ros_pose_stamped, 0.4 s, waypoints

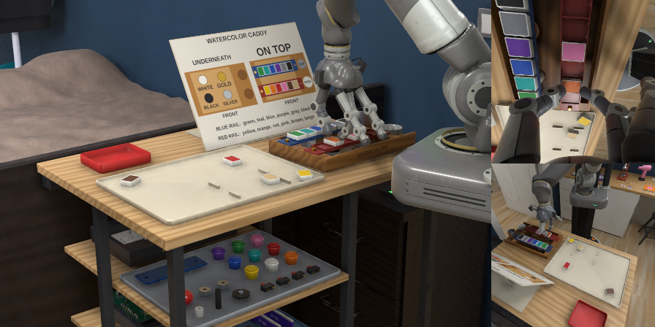R 463 -183 82, 0 0 -100, -97 25 0, 24, tips 0 -25 176, 30 119 162, 0 22 178, -30 121 161. Camera -444 1458 639, 55 -77 -33, -82 -58 -1
pose: {position: {x: 0.4629, y: -0.1828, z: 0.0816}, orientation: {x: -0.614, y: 0.789, z: -0.001, w: 0.000}}
gripper: {position: 0.0237}
thumb: {thumb_x: 0.0000, thumb_y: -0.0251, thumb_z: 0.1758}
index: {index_x: 0.0303, index_y: 0.1188, index_z: 0.1615}
middle: {middle_x: 0.0000, middle_y: 0.0219, middle_z: 0.1780}
ring: {ring_x: -0.0303, ring_y: 0.1205, ring_z: 0.1608}

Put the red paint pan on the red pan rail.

pose: {position: {x: 0.4793, y: -0.1688, z: 0.1097}, orientation: {x: -0.614, y: 0.789, z: 0.000, w: 0.000}}
gripper: {position: 0.0342}
thumb: {thumb_x: 0.0000, thumb_y: -0.0299, thumb_z: 0.1758}
index: {index_x: 0.0303, index_y: 0.1252, index_z: 0.1571}
middle: {middle_x: 0.0000, middle_y: 0.0279, middle_z: 0.1780}
ring: {ring_x: -0.0303, ring_y: 0.1258, ring_z: 0.1565}
